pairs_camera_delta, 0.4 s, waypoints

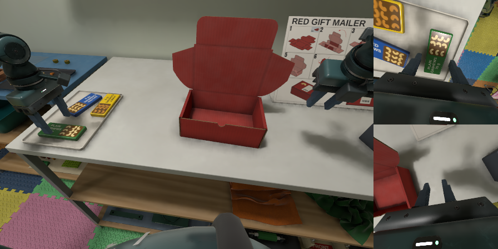R 337 -55 429, 11 40 91, 96 18 -19, 31. L -389 -11 508, 0 74 67, -16 67 -73, 68. Base. Head 12 43. Camera 393, 0 -73 -68

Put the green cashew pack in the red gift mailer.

R: position x=+0 y=+0 z=+0 | L: position x=-1 y=+27 z=+25 rotation rx=+0.1 ry=-0.3 rz=-0.3 | base forward=+0 left=+0 turn_left=+0.0
